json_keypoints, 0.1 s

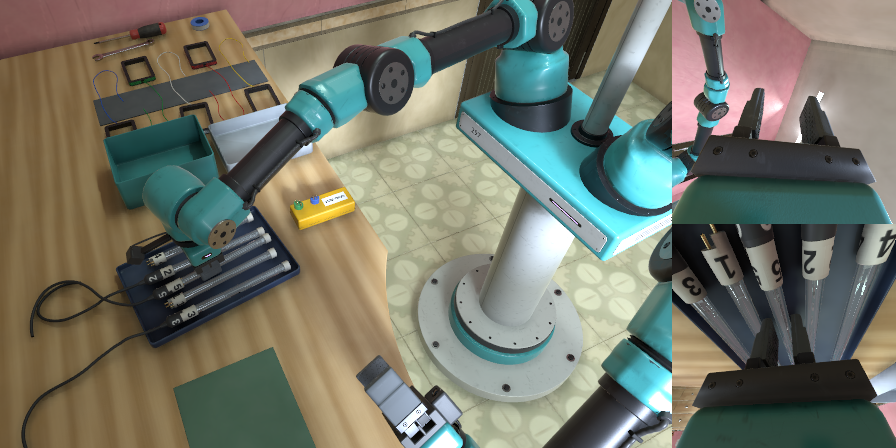R 842 -90 27, -6 -1 -100, 9 -100 0, 19. L 741 318 231, 30 -79 54, 19 60 77, 46. Camera 907 518 811, -31 -57 -76, -87 49 0
{"right": {"points": [848.9, -89.3, 147.1, 840.3, -70.7, 27.3, 843.7, -109.9, 27.4]}, "left": {"points": [704.8, 412.6, 165.9, 747.4, 338.1, 256.1, 734.8, 298.4, 205.1]}}

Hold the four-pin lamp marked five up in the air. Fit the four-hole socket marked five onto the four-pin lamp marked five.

{"right": {"points": [842.5, -90.5, 173.1, 834.0, -71.8, 53.3, 837.4, -110.9, 53.4]}, "left": {"points": [704.7, 412.7, 166.1, 747.2, 338.2, 256.2, 734.7, 298.4, 205.2]}}
